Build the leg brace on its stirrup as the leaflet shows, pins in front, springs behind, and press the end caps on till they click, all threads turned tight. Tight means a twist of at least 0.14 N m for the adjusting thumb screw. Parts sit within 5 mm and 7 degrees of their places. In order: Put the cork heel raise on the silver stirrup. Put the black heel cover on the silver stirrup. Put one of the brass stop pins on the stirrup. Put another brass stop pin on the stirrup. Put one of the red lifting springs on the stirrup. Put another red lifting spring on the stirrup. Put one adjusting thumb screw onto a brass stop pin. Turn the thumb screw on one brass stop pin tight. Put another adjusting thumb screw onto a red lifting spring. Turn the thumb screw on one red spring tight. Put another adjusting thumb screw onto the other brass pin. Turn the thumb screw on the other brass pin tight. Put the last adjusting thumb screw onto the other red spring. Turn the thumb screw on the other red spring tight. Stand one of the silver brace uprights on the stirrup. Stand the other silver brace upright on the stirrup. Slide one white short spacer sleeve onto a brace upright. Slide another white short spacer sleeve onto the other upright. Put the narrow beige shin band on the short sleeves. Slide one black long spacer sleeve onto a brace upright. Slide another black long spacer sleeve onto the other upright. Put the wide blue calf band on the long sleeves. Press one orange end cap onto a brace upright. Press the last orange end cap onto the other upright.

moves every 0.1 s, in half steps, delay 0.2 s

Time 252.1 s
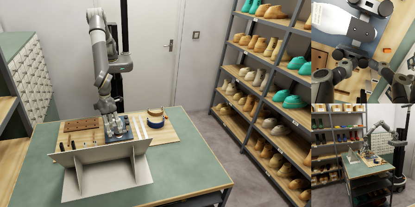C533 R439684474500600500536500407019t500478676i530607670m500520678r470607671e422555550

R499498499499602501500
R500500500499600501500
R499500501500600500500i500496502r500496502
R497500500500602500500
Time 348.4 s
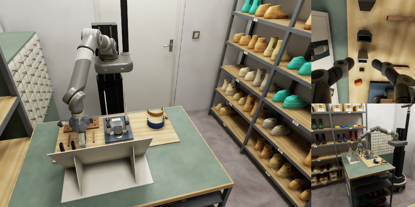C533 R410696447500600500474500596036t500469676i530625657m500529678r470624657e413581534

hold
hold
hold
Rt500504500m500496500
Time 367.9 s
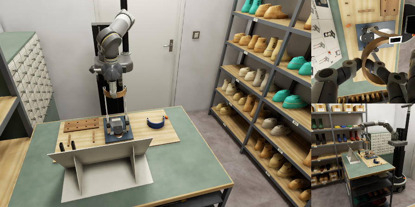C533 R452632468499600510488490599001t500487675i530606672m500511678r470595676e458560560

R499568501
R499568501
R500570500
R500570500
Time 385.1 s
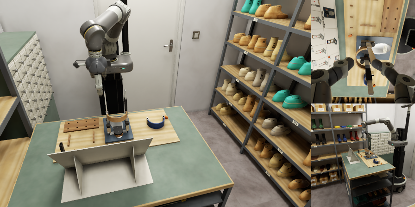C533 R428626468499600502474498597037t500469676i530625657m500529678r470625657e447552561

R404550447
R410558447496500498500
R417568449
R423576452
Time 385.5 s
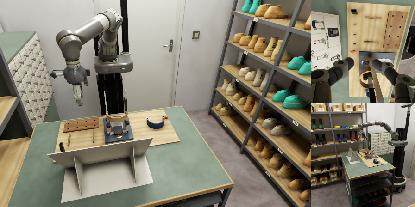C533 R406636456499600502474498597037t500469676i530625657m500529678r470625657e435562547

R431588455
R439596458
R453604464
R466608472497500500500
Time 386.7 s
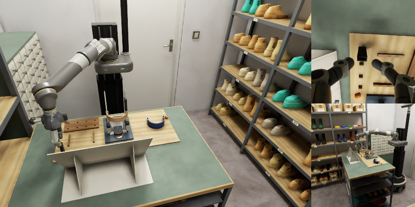C533 R382685440500600500474500596037t500469676i530625657m500529678r470625657e417594529

R503508497
R502518496
R500524497
R500526500
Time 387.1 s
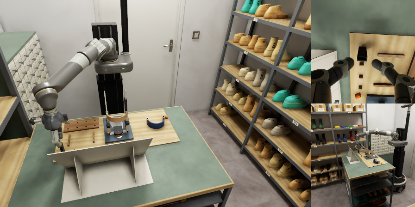C533 R382687440500600500474500596037t500469676i530625657m500529678r470625657e417596529

R501524501
R500520500
R500510500
R500504500
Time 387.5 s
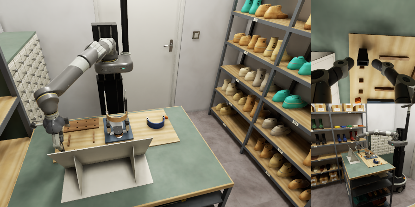C533 R382692439500600500474500596037t500469676i530625657m500529678r470625657e417598529

hold
Rt500505500m500495500
Rm500494500
Rt500505500
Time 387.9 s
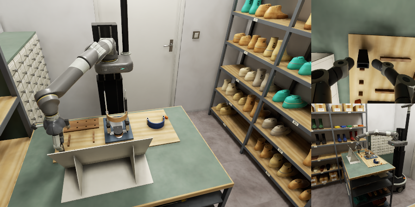C533 R382693439500600500474500596036t500469676i530625657m500528678r470625657e417599528

Rt500505500m500494500
Rt500505500m500494500
Rt500505500m500494500
Rt500501500m500498499
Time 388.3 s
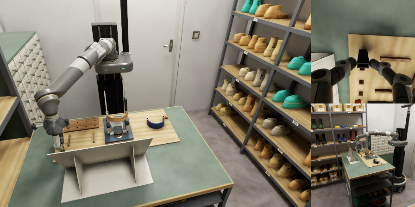C533 R382693439500600500474500596023t500475676i530625657m500522679r470625657e417599528

Rt500504499i500498502m500492497r500499501
Rt500507497i500493506m500487494r500495505
Rt500510496m500484494r500490508
Ri500492506
Rt500510497i500492506r500492506
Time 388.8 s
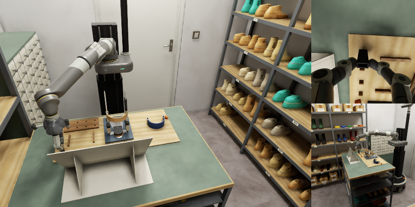C533 R382693439500600500474500596020t500476676i530621660m500520678r470622660e417599528

Ri500492506r500492506
Ri500492505r500492505
Ri500492505r500492505
R500496500i500492505r500492505
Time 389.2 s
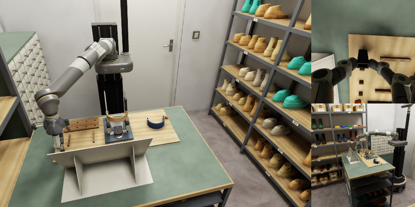C533 R382693439500600500474500596020t500477676i530612667m500520678r470612668e417599528

R500486500i500492505r500492505
R500472500i500492505
R503456503
R507442507
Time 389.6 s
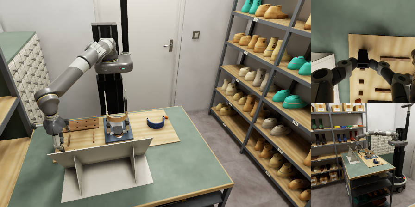C533 R382691439500600500474500596020t500477676i530603673m500520678r470602673e417597529

R521420516
R536402527
R551396537
R558396542
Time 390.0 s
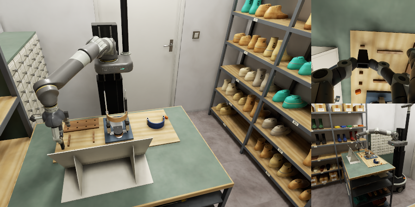C533 R385676442500600499474501596020t500477676i530598675m500520678r470600675e423584533

R561398545
R562400546
R563400548
R563400548
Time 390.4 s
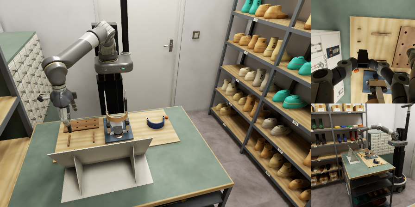C533 R398653451500600499474501596020t500477676i530598675m500520678r470600675e434566545

R565404549
R566404551
R569406551
R569408551
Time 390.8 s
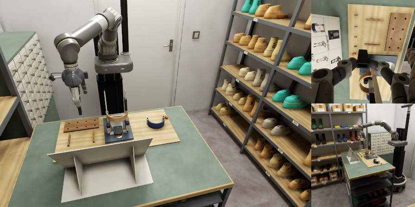C533 R412632462500600499474501596020t500477676i530598675m500520678r470600675e441552559

R569412551
R569418551
R561438545
R550462536
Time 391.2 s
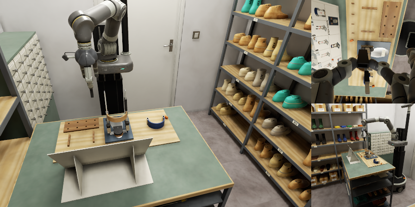C533 R427612473500600499474501596020t500477676i530598675m500520678r470600675e445542573

R532488522
R517506512
R507510505
hold
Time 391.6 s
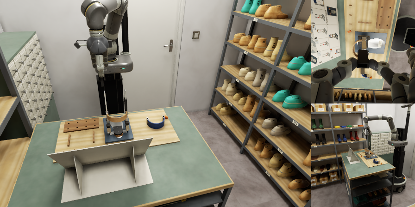C533 R436605480500600499474501596020t500477676i530598675m500520678r470600675e446539579

hold
hold
R500512500
R501526501
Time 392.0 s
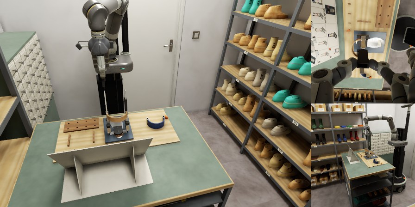C533 R437606480500600500474500596020t500477676i530598675m500520678r470600675e447539579

R500534503500498500500
R500532503
R499528501e514506498
R500528500e513508496
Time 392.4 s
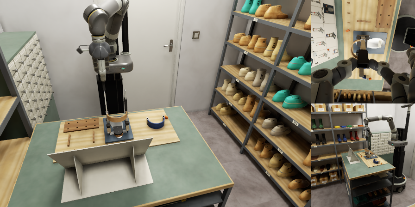C533 R437613481500600500473500596020t500477676i530598675m500520678r470600675e448539579

R500542500e510508496
R500558500e512510492
R500570500e513512491
R500576500e515514489
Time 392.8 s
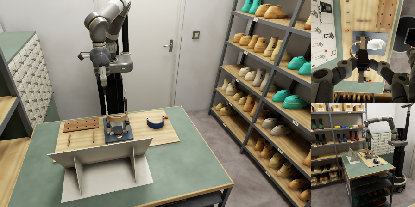C533 R437622481500600500473500596020t500477676i530598675m500520678r470600675e451541578

R499578501e518516487
R499574501e516516485
R499564501e512516486
R499552501e509514489
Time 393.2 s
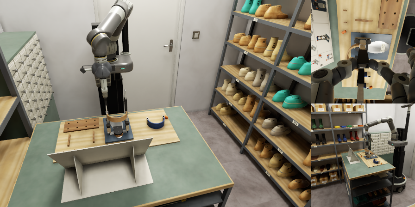C533 R437640481500600500473500596020t500477676i530598675m500520678r470600675e454545574

R500536500e507510490
R500522500e506506495
R500510500e501502499
hold
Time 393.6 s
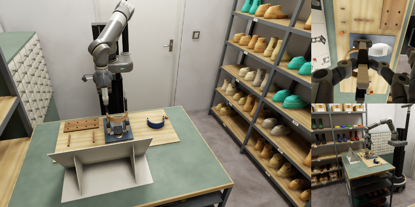C533 R437648481500600500473500596020t500477676i530598675m500520678r470600675e456548572

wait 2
Rt500508497m500489496
Rt500503499m500496499
Rt500499500m500501500
Rt500498500m500502500
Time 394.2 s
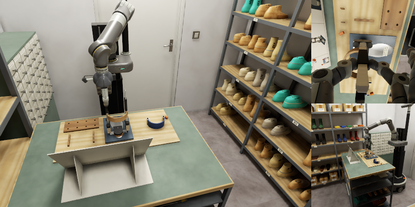C533 R437649481500600500473500596020t500477676i530598675m500520678r470600675e456548572

Rt500496500m500503500
Rt500495500m500504500
Rt500493500i500513492m500507500r500512492
Rt500495500i500519488r500518488
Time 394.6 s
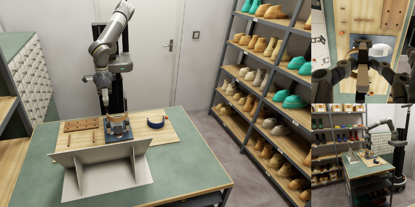C533 R437649481500600500473500596026t500474676i530598675m500523678r470600675e456548572

Rt500497500i500520487r500519487
Ri500514490m500501500r500515489
Ri500509492r500509493
Ri500506495r500505495
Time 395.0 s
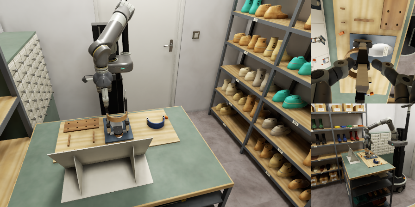C533 R437649481500600500473500596037t500469676i530617664m500529678r470617663e456548572

Ri500504496
Rr500501499
Ri500504496r500505496
R497500500i500505496r500505496
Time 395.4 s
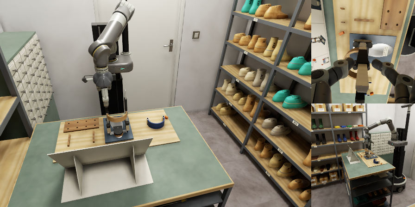C533 R437649481500600500473500596037t500469676i530621660m500529678r470620661e456548572

R489492497
R478480493t500504500i500503497m500495500
R462464489500498500500t500505500m500494500
R455452481500494500500t500505500
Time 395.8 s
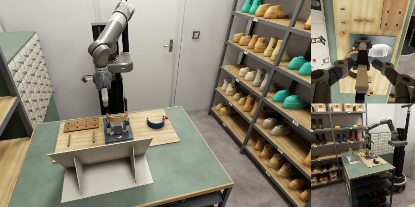C533 R435648480500600500473500596037t500469676i530625657m500529678r470624658e455547572

R466446475500490500500t500505500m500495500
R487444468501486501500t500501500m500498500
R520446465501480501500t500504499i500498502m500493498r500500499
R551452464500474500500t500503500i500501500m500498500r500501498
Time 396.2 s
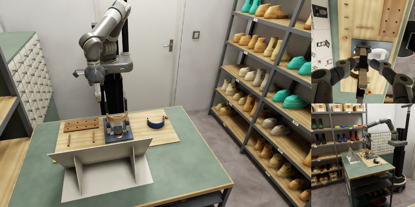C533 R427637476500600500467500595025t500474676i530625657m500523678r470623658e449546569

R579464471500462500500t500503499i500499501m500495498r500501499
R601476480501448501500t500501500i500501499m500501500r500504496
R615492492501432501500m500501500
R617508503501420499500
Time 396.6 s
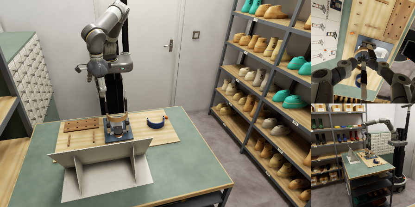C533 R440627469499600501445499583018t500477675i530624658m500518677r470620661e450549566

R608518514501412499500i500503497r500503497
R598524521500408500500m500501501r500503497
R590532526500406500500r500503497
R582538530499406501500r500503497
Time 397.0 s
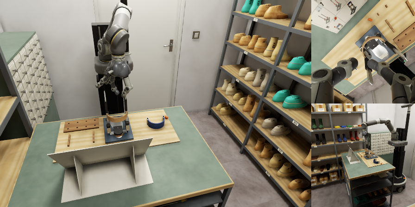C533 R465629470498600501406497534020t500477675i530623659m500520677r470619662e454551567

R574542533499408501500r500506494
R571546535500408500500
R569554540500406500500
R566560542499406501500
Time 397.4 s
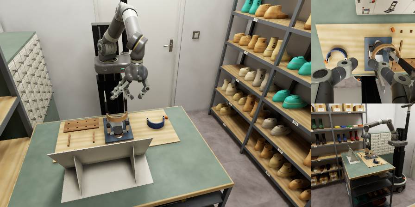C533 R483638477496600499407496463020t500477675i530622659m500521678r470618663e457550570

R563570548499410501500
R562580549499414499500
R556590549499422499500
R548596546499434499500
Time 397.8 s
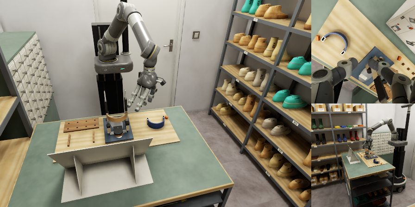C533 R498653487497600496455495411020t500477675i530622659m500521678r470619662e459550572

R539602543499448499500
R530606538500462500500
R520602528500474500500
R512594516500482497500
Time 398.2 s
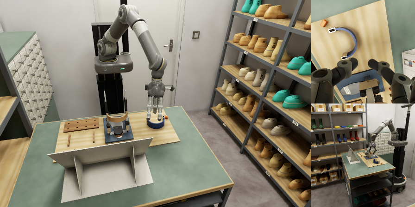C533 R508675496500600495501495400020t500477675i530622659m500521678r470619662e463555570

R505568509500488497500
R498540504
R499518501499498499500
hold
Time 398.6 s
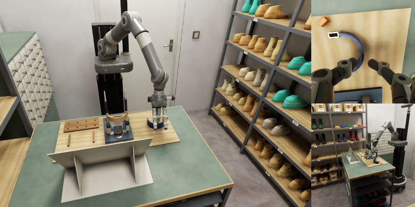C533 R511693500500600495515495401020t500477675i530622659m500521678r470619662e466561566

hold
R499498499500502500500
hold
R499502499
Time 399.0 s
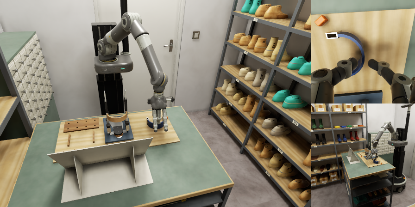C533 R511694500501600495515495401020t500477675i530622659m500521678r470619662e466562565

R497508497
R499516496500502500500
R500524497
R500528500
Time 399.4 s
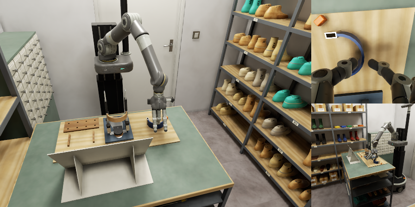C533 R510695499501600495514495401020t500477675i530622659m500521678r470619662e467563565

R500526500
R500520500
R499512501
hold
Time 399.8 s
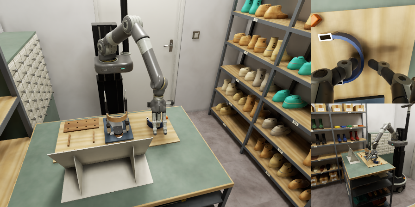C533 R511701499501600495514495401020t500477675i530622659m500521678r470619662e468566563

hold
Rt500503501i500503498m500495500
Rt500504501m500494500
Rt500504500
